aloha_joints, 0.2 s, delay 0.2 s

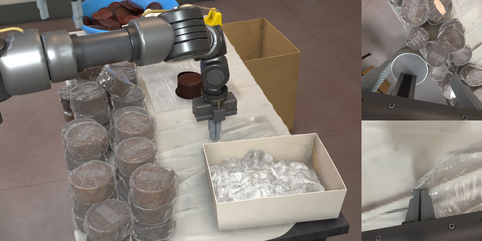R joints 90 38 -126 68 -56 13 -104, 592 -429 755, 1 1 -100, 74 -67 0, 2. L joints 144 -14 -130 94 -29 48 -154, 454 -57 1079, 0 0 -100, 0 -100 0, 110. Torso joints 686. Camera -423 -1016 1617, 68 47 -57, 54 -84 -4
[2.513, -0.244, -2.268, 1.648, -0.507, 0.837, -2.681, 1.00, 1.579, 0.669, -2.191, 1.184, -0.975, 0.226, -1.820, 0.01, 0.686]

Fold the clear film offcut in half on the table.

[2.513, -0.244, -2.269, 1.647, -0.507, 0.837, -2.682, 1.00, 1.642, 0.710, -2.159, 1.350, -1.031, 0.167, -1.733, 0.00, 0.686]
